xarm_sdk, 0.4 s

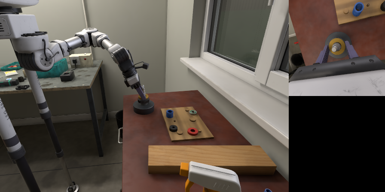R 696 -18 87, 43 -2 -90, -4 -100 0, 51. Base. Camera 616 -787 450, 10 90 -43, 99 -13 -3
arm.set_servo_cartesian([695.9, -17.8, 86.8, 179.8, -25.3, -2.3])
arm.set_gripper_position(396)
base.move(0.0, 0.0, 0.0)

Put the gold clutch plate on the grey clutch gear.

arm.set_servo_cartesian([696.1, -18.1, 79.1, 180.0, -25.5, -2.3])
arm.set_gripper_position(319)
